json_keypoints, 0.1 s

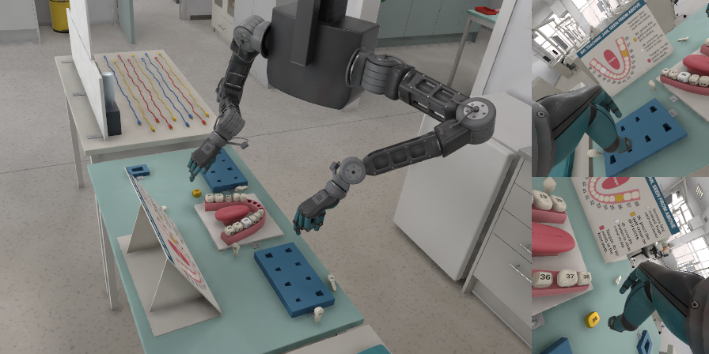R 349 -211 110, -1 -35 -94, 100 1 -1, 33, tips 15 14 124, 15 79 125, 7 44 74, -10 40 66. L 413 273 172, 0 0 -100, -87 49 0, 28, tips 15 -17 124, 15 -77 125, 6 -43 74, -10 -40 66. Base. Camera 1443 750 1082, -71 -44 -55, -58 81 9
{"right": {"points": [349.2, -169.0, 222.4, 322.3, -211.0, 110.1, 375.0, -210.7, 109.7], "thumb": [14.7, 14.0, 124.1], "index": [15.0, 79.4, 125.4], "middle": [6.6, 43.9, 73.6], "ring": [-10.1, 40.5, 66.2]}, "left": {"points": [412.9, 272.1, 292.4, 392.5, 284.5, 172.4, 434.4, 260.9, 172.5], "thumb": [15.1, -16.9, 124.4], "index": [15.3, -76.8, 125.3], "middle": [6.2, -43.1, 73.8], "ring": [-9.9, -40.4, 65.7]}, "base": [0.0, 0.0, 0.000]}

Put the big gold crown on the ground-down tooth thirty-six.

{"right": {"points": [337.9, -193.5, 221.5, 322.8, -228.9, 104.8, 372.1, -209.5, 104.6], "thumb": [14.8, 13.7, 124.1], "index": [15.0, 79.6, 125.4], "middle": [6.6, 44.2, 72.9], "ring": [-10.1, 40.5, 66.3]}, "left": {"points": [413.1, 271.8, 292.0, 392.6, 284.3, 172.0, 434.6, 260.7, 172.1], "thumb": [15.3, -17.3, 124.4], "index": [15.4, -77.0, 125.3], "middle": [6.2, -43.1, 73.9], "ring": [-9.9, -40.4, 65.8]}}
